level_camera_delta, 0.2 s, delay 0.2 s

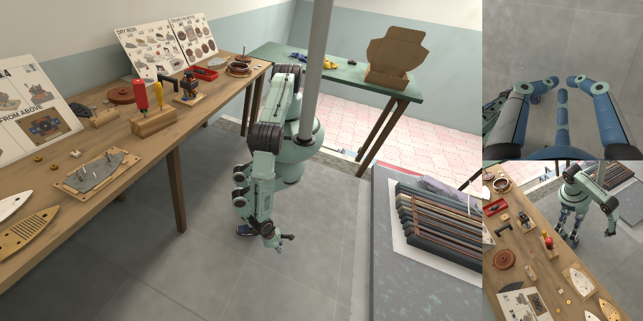R 276 972 522, 48 87 9, -59 39 -71, 14, tips 0 -15 147, 13 8 147, -13 7 146. Base. Camera 1412, 7 66 75, 99 -10 0

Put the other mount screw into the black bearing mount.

R502520500500500500501t500500500i499500500m500500500 B500500500
